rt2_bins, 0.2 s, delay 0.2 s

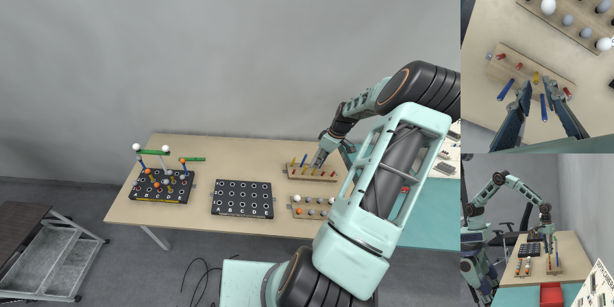R 548 -240 117, -1 0 -100, -70 72 1, 25. Base. Camera -2 141 758, 67 5 -74, 7 -100 0

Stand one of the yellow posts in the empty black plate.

0 128 128 118 128 128 128 208 128 128 128
